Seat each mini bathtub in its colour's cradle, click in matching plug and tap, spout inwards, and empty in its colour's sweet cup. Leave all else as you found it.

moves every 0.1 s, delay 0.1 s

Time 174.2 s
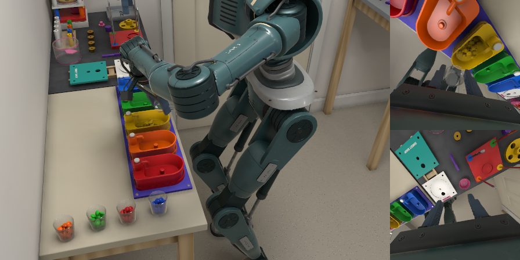C539 R441654605501600501507499600060e494604657 L475680491519597517433500574044e498613416

L507496464489507513500e519484485
L509497461491511511500e526487481
L510499460494514508500
L510499461496517505500
L511500463498519503500
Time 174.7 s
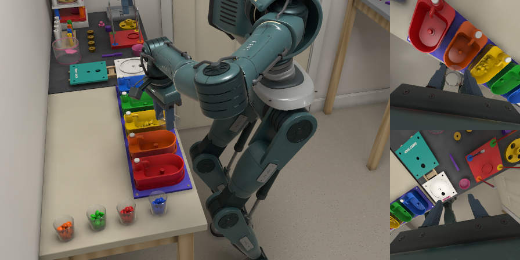C539 R441654605501600501507499600060e494604657 L480679470502600502450500587044e513607405

L511500465499519501500
L511500466499519500500
L510500467499519501500
L510500467499519502500
L510500466499519504500
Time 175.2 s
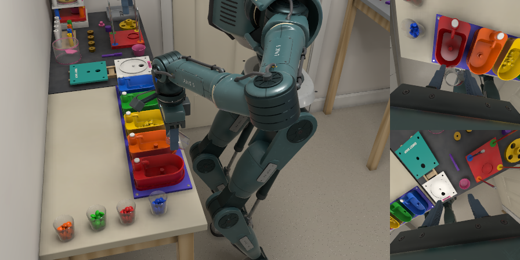C539 R441654605501600501507499600060e494604657 L485679451499600500484500599044e535607397

L508501466499517507500
L508502466499515510500
L506502469500512514500
L505503471500509517500
L503504476501506518500
